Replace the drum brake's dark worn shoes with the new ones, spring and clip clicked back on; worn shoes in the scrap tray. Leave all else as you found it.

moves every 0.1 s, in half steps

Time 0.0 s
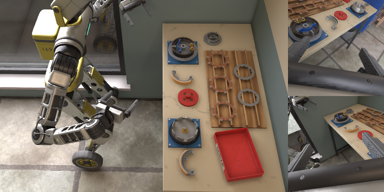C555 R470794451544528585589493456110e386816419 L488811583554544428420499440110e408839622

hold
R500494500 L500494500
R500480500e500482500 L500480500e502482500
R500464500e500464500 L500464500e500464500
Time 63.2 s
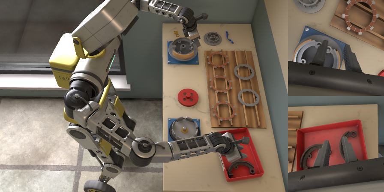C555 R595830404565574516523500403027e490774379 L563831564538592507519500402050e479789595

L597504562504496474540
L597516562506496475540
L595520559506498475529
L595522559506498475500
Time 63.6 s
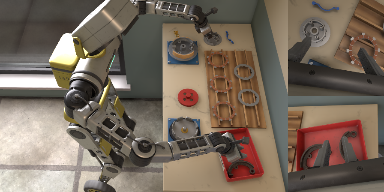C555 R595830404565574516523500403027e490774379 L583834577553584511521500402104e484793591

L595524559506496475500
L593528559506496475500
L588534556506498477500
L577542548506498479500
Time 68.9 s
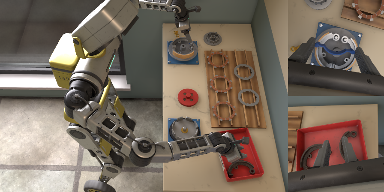C555 R595830404565574516524500403027e490774379 L550828572534594501501501400087e464791597

L439544479497506516500
L465540490498504510500
L489530496
L500516500
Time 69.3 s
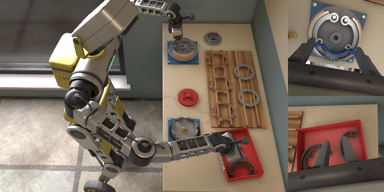C555 R595830404565574516523500403027e490774379 L539837568525597499496499400087e459794596

hold
L500500500
hold
L500502500
L500512502
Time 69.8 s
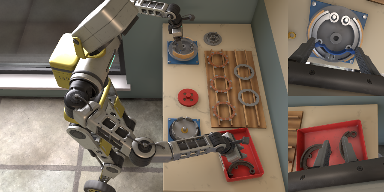C555 R595830404565574516523500403027e490774379 L539838568525597499497500400087e459794596

L500522502
L498526500
L500524500
L500524500
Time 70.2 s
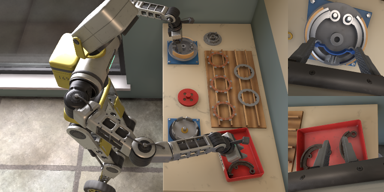C555 R595830404565574516523500403027e490774379 L539843568525597499497500400087e458795595

L500522500
L498524500500500502500
hold
hold
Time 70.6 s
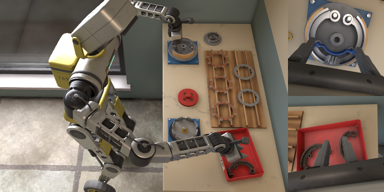C555 R594830404565574516524500403027e490774379 L539843568526597499496500400087e458795595

hold
L500516500500500502500
L500508502
L500504502500500500500
L500498502
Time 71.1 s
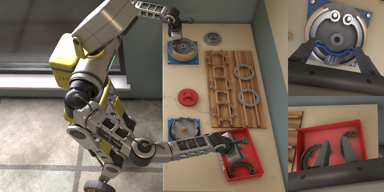C555 R595830404565574516523500403027e490774379 L539843568526597499496500400087e458795595

hold
hold
L500498500500500500510
L500498500500500500508
hold
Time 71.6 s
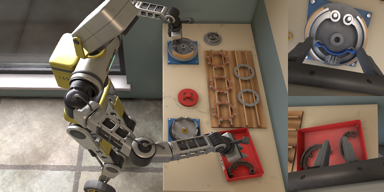C555 R595830404565574516523500403027e490774379 L539843569526597499497500400097e458795595

hold
L498498500
L498486500
L499472504500498498500
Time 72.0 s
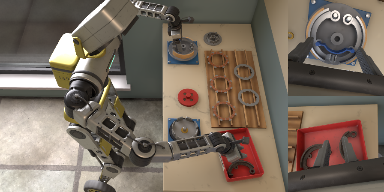C555 R595830404565574516523500403027e490774379 L539841569526597499497500400095e458795595

L499460526501492494500
L497456550502484490500
L494464568503476484500
L494478578505472483460
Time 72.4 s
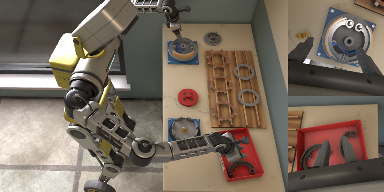C555 R595830404565574516524500403027e490774379 L538832580535594504510501401095e452797594

L493494584505470483460
L493508586503470480460
L492528582503472480465
L493544576505474483500
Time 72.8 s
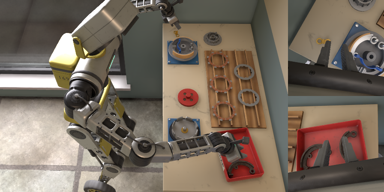C555 R595830404565574516524500403027e490774379 L537836598545588515531501405024e443803589

L494556556504482489500
L496560532501490492500
L500548514501494496500
L501528508
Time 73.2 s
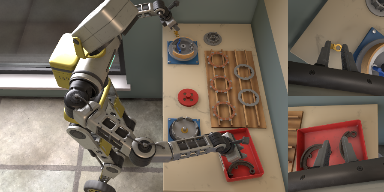C555 R595830404565574516523500403027e490774379 L536847604548585520539500408024e439808584

L499512504
hold
hold
L500500498
L500502498
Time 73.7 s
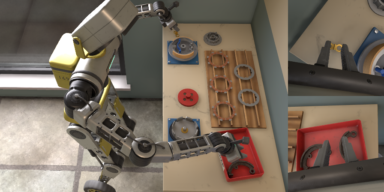C555 R595830404565574516523500403027e490774379 L536848605548585520539500408024e439808583

L502514500500498500500
L502526500
L500528500
L500524500
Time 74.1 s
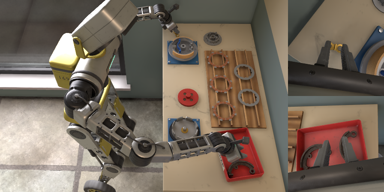C555 R595830404565574516523500403027e490774379 L536852605548585521539500408024e439809582

L500514500
hold
hold
L498500500500500498476
hold
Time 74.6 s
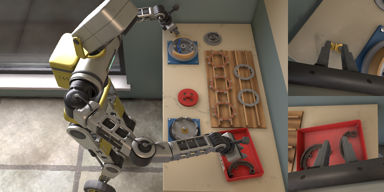C555 R595830404565574516523500403027e490774379 L536854605548585521539500408024e439810582

L500500500
hold
L500498500
L500488500
L500474500
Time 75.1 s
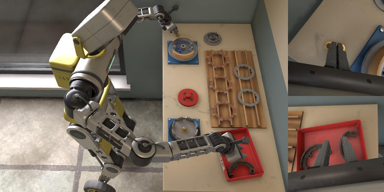C555 R595830404565574516523500403027e490774379 L536853605548585521539500408002e438810582

L500456500
L500446500
L500454500
L500470500
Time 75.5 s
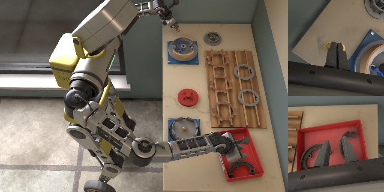C555 R595830404565574516523500403027e490774379 L536843605549585521539500408002e439807584

L500486500
hold
hold
L506488491500502500500
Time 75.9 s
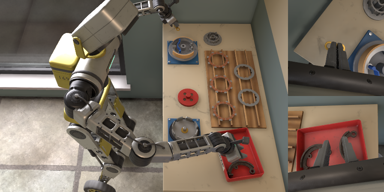C555 R595830404565574516523500403027e490774379 L536841605549585521539500408002e439807585

L512474480500506502500
L521452461500514502500
L528438444500520500500e530476526
L537444427500524500500e538474527
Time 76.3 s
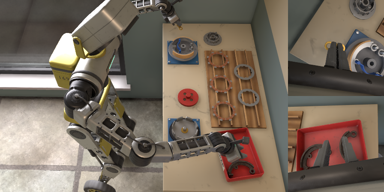C555 R595830404565574516523500403027e490774379 L540832597550585516531500405002e443804588

L543464414500528500500
L549492407500530500500
L546516409498530500500
L541528418498528500500
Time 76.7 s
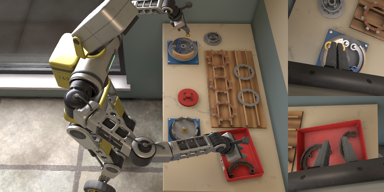C555 R595830404565574516523500403027e490774379 L550829578552585506510500401002e454800592

L534532433498522500500
L521530459500514500500
L509524483
L501514496498502500500
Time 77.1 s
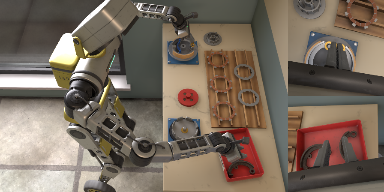C555 R595830404565574516523500403027e490774379 L555835568552586500499500400002e459799593

hold
L500500500500500500500
hold
L500500500
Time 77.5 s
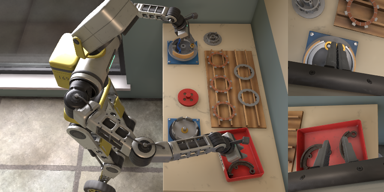C555 R595830404565574516523500403027e490774379 L555836568552586499498500400002e459799593

L500508500
L500518500500500498500
L502522500
L500522502
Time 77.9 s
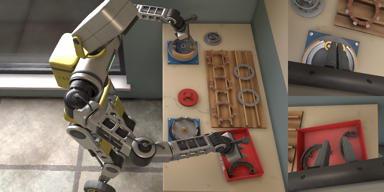C555 R595830404565574516523500403027e490774379 L555838568552585499498500400002e458800592

L500524500500500502500
L500528500
L500530500499500504500
L500538500
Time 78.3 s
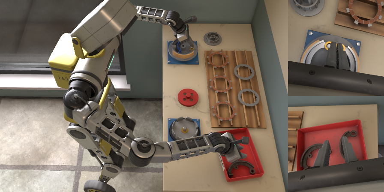C555 R594830404565574516523500403027e490774379 L555841568553585499498500400002e458801592

L500540500
hold
hold
L500526500499500504500
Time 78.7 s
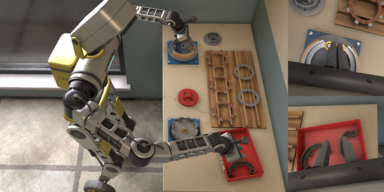C555 R594830404565574516523500403027e490774379 L555841568553585500498501400002e458801592

L500514502500500502500
L500506502
L500498500500500500500
L500496500
